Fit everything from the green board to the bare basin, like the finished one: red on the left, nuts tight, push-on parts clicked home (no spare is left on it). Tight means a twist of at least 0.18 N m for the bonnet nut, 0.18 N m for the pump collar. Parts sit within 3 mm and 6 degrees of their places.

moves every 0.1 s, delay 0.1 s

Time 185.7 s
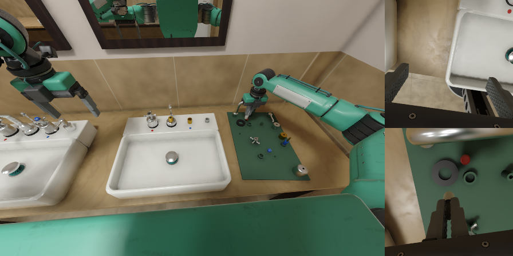C550 R572625384501600500600499509006e632572312 L410569325500600499600500507110e344544266

R449486490
R449486489
R450486489
R450486489
R449486490e470498522
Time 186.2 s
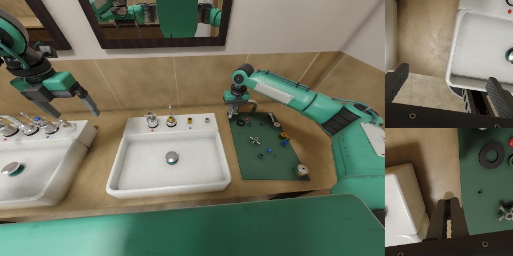C550 R546618379501600500600499509006e620572322 L410569325500600499600500507110e344544266

R449486489e468496522
R451487489
R454489490
R462494492
R477502495
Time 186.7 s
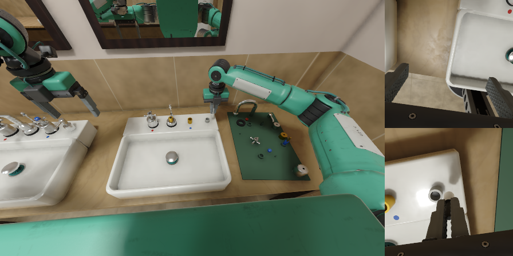C550 R522612374501600500600499509006e604571332 L410569325500600499600500507110e344544266

R492508497
R500507498
hold
hold
hold
hold
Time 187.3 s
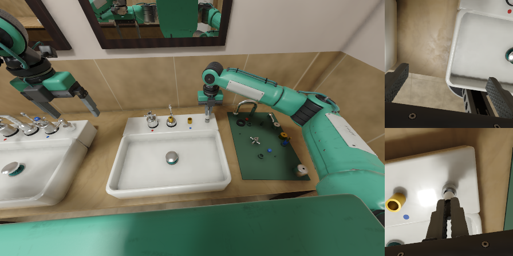C550 R519615373500600500600500509006e602573332 L410569325500600499600500507110e344544266

hold
R502499500
hold
R502499499
hold
hold
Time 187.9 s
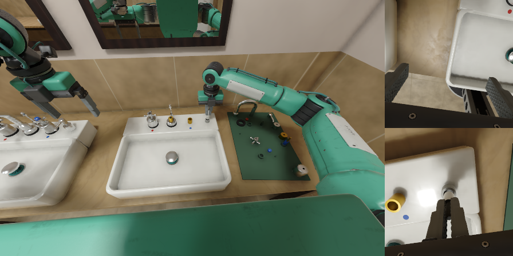C550 R519615373500600500600500509006e603572332 L410569325500600499600500507110e344544266

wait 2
R501500499
R500502499
R500504499
R501505499
R501505499
R501505499
